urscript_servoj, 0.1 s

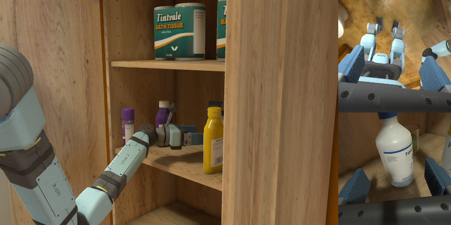R joints 20 7 27 95 -70 -55 -124, 565 -693 92, 20 -98 -5, -98 -20 0, 94. L joints 102 11 -80 106 -75 98 -83, 430 -47 310, 0 0 -100, 0 -100 0, 94. Torso joints 531. Camera -511 -592 378, 98 0 -19, -1 -100 -1
servoj([0.3473, 0.1187, 0.4747, 1.6628, -1.2181, -0.9663, -2.1709]) # right
rq_move(1) # right
servoj([1.7833, 0.1965, -1.3960, 1.8433, -1.3094, 1.7185, -1.4570]) # left
rq_move(0) # left
set_torso([0.531])

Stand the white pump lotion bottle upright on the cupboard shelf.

servoj([0.3486, 0.1302, 0.4816, 1.6512, -1.2073, -0.9581, -2.1692]) # right
servoj([1.7834, 0.1949, -1.3962, 1.8420, -1.3093, 1.7188, -1.4567]) # left
